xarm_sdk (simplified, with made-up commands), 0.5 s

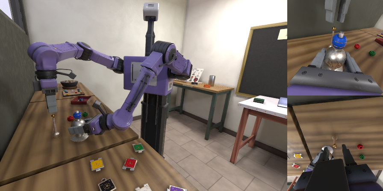R 633 -163 138, 0 0 -100, -39 -92 0, 44. L 587 -78 54, 30 -92 -26, -95 -31 0, 59. Base. Camera 913 399 343, -86 -43 -26, -46 89 4
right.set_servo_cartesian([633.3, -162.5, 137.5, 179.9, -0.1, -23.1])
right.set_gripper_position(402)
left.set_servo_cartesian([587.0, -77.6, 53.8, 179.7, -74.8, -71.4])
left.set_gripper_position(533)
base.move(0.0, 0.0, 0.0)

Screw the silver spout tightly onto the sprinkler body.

right.set_servo_cartesian([632.7, -161.1, 97.5, 179.9, -0.2, -23.1])
left.set_servo_cartesian([586.7, -77.4, 54.4, 179.8, -74.8, -71.5])
left.set_gripper_position(442)
